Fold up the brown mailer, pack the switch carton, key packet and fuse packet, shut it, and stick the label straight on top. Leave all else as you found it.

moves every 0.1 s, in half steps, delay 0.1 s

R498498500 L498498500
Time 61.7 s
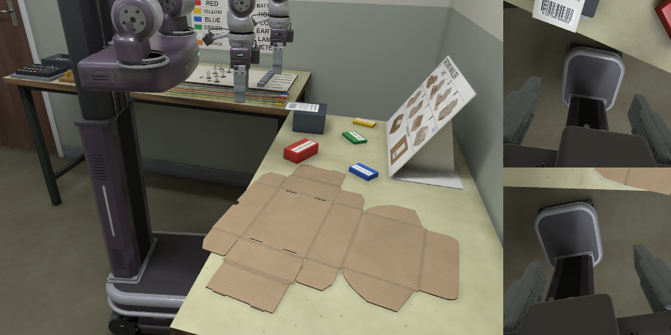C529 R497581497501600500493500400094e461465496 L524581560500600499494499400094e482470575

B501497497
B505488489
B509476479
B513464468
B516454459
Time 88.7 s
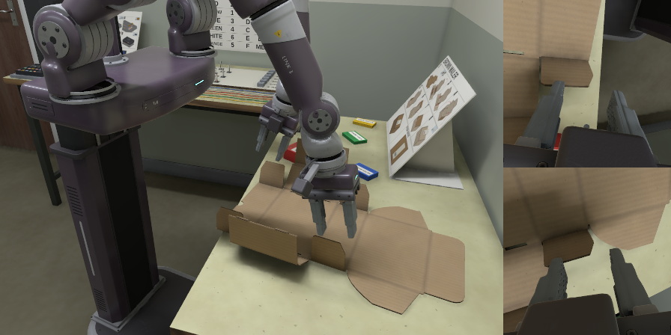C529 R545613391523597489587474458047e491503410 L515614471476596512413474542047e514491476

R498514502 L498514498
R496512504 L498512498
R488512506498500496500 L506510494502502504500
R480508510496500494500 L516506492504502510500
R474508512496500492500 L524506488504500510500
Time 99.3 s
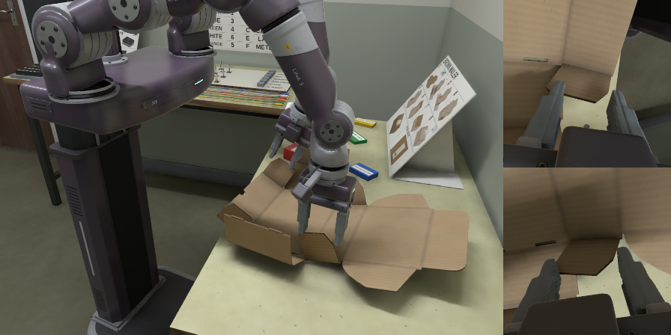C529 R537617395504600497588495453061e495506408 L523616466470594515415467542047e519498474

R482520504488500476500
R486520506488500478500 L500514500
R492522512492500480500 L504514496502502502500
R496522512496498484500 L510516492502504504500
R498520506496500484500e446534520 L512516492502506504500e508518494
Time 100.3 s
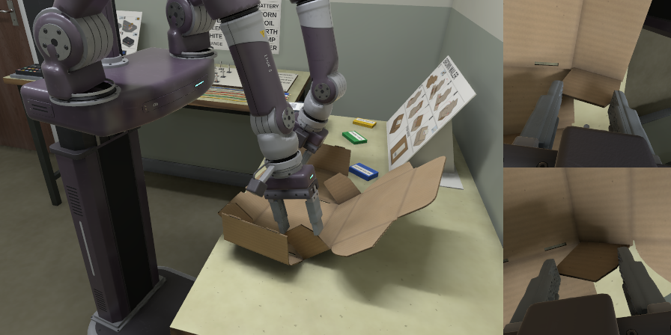C529 R529617399528595485584468456062e483501416 L527617463468593517418464544049e521501472

R484500510508500514500 L524512486488500478500
R490500506506500512500 L520514488486500476500
R488500506506500512496 L520514488484500474489
R482500508508500516500 L522514488482500470500
R482500512512500520500 L522518488482500468487
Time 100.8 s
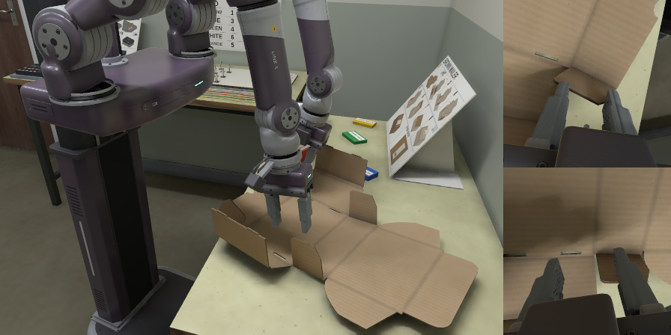C529 R524617402516598491587482454054e492496413 L532617461483598509414481547035e519497473

R482500516514500520500 L520520490486500474500
R484502514510500516500 L516526492490498482491
R486502510508500512500 L510522494
R486504508506500510500
R486502506504500506500 L502508500
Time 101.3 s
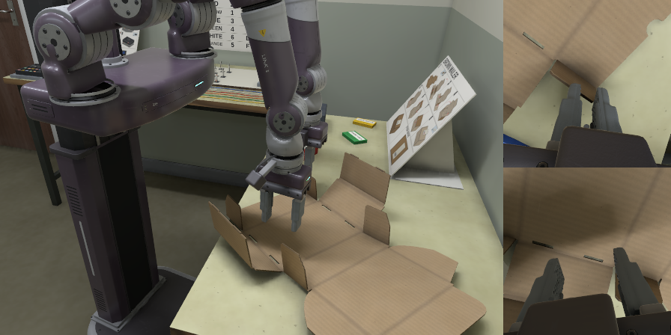C529 R519618405500600500588500453054e492497412 L537619458502600498412503547015e517496474

R488502504500500502500
R494506502498500498500
R498508502498500494500
R500506502498500496500
hold
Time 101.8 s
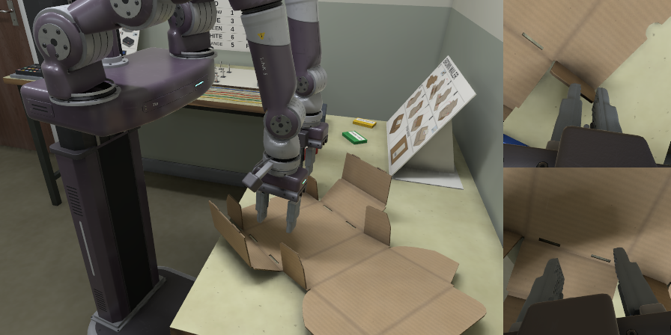C529 R517619406499600501588502453054e492498412 L537619458503600498412503547015e517496474

hold
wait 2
R500500500
R500504498
hold
hold
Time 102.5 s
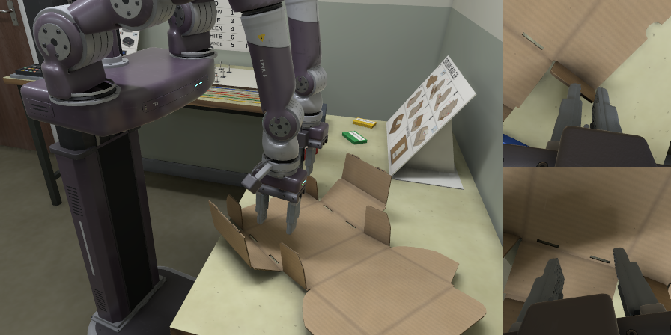C529 R517620406500600500588500453054e493498412 L537619458503600498412503547015e517496474

hold
R512466496 L500492502
R528436486500498500500 L502480502500506500540
R558450470500496502500 L508480502502530500540
R582480456502496504504 L516488502504554502540
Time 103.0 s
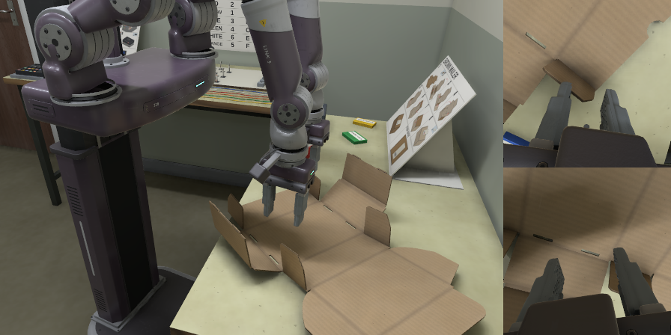C529 R522612403500600500589500454054e490494412 L537617458502600498414503551049e516494474

R592498450502496504500 L524494500504566504528
R584502456502496502500 L524498498504564504500
R550500474 L514522500502540502500
L502546500500514500500
R500498500 L496554502
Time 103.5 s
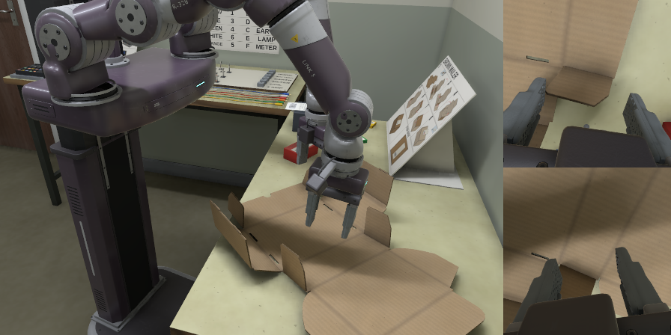C529 R540611393496600502590504456058e494505407 L543619458499600500447499585084e519496475

L496548502500500498474
L498528502
L498510500
hold
hold
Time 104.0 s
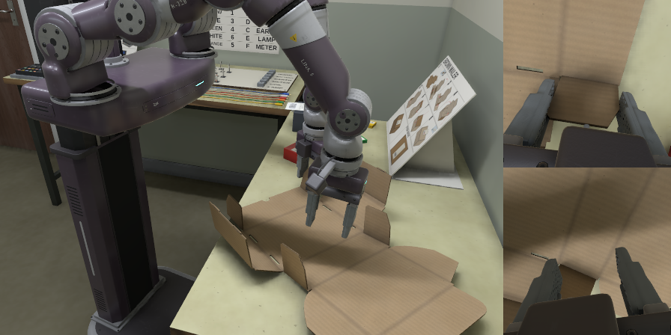C529 R540611393497600502590503456058e494506407 L542627458500600501447499585067e522504473

hold
L496504500498498500500
L482504506498490500500
L464502512500480500500
L450500516502476502500
L446500518502474502500
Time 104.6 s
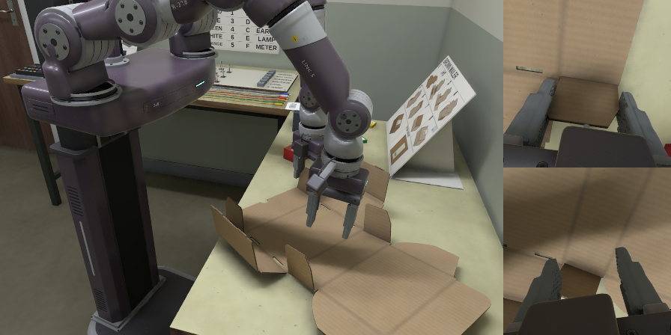C529 R541611393497600502590503456058e494506407 L539627459501600499441501581067e521503473

L448500520500474502500
L450500518500474502500
L450500518500476502500
L448500518500476500500
Re500504498 L448500518500474500500e490498488
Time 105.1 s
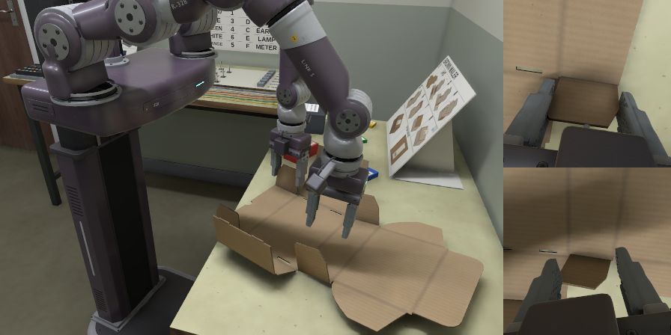C529 R540611393497600502590503456058e494506407 L526627464500600500423500564066e517501472

L450500516500474502500
L454500516500476502500
L458500516500480502500
L472498510500488502500
hold
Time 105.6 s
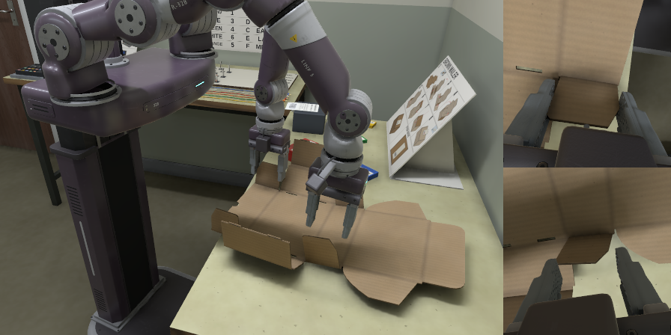C529 R540611393497600502590503456058e494506407 L514627468500600500411500545066e513500469

hold
hold
R496516504500496500500
R496532506500494500500
R496532504
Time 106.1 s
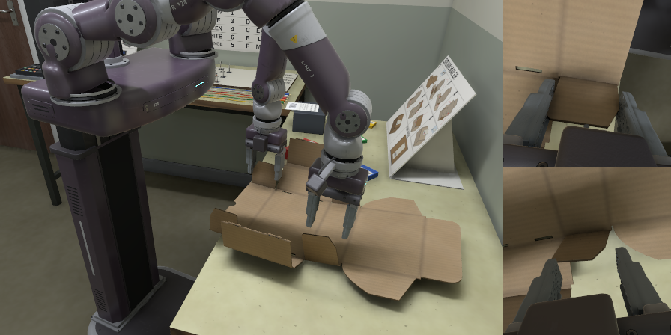C529 R540612393497600502590503457058e495507407 L513627468499600500410499543066e513500469

R498520502500498500500
R498516502
R498516502
R494518502
R492520504
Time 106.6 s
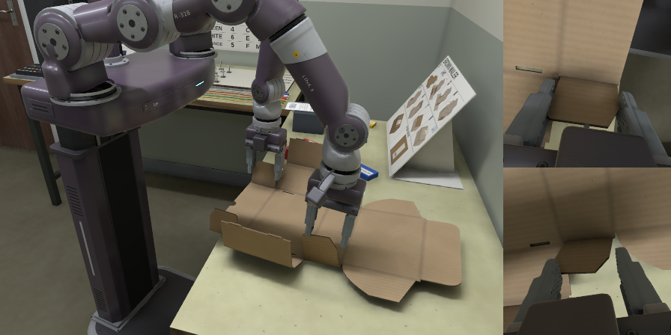C529 R540617393497600502591504459058e496511407 L513627468499600500410500543066e513500469

R488520504
R484520506
R482520508498500494500
R482520510496500490500
R480520510492502482500
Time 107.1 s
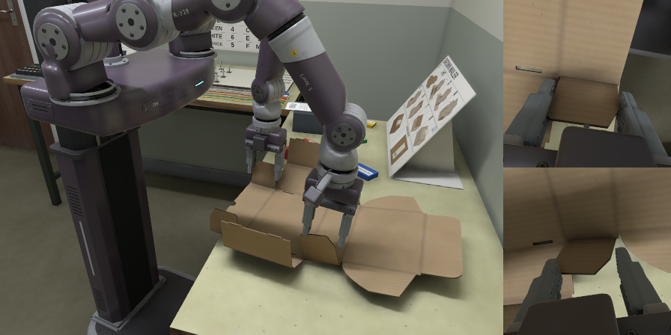C529 R539617394497600501591503460058e496509407 L513627468500600500410500543066e513500469

R478520508490502474500
R476520506486500470500
R478520508486500470500
R488522510494500480500
hold
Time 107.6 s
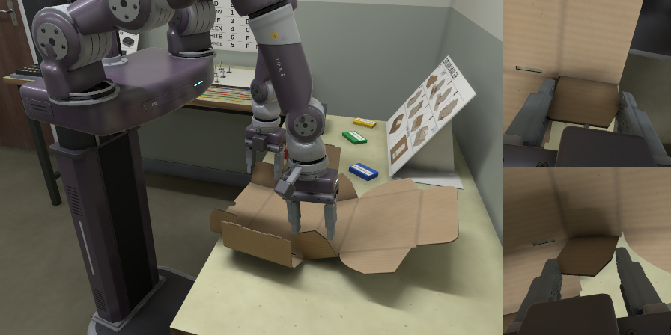C529 R534616395517598490590480461058e493500410 L512627468500600499410500543066e513500469

hold
hold
R512516492498500490496
R508514496496500484500
R506514498496500484500
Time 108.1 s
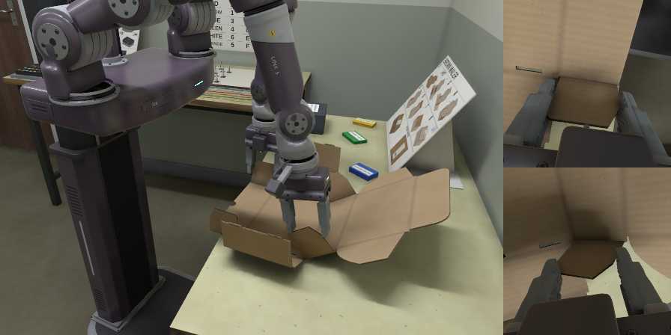C529 R532616397520597490589478461057e492499411 L512627468500600499410500543066e513500469

R504512498494502484500
R506510498494502484496e460530514 Le506500492
R498514502494500486500
R494518504
R484520508500500494500
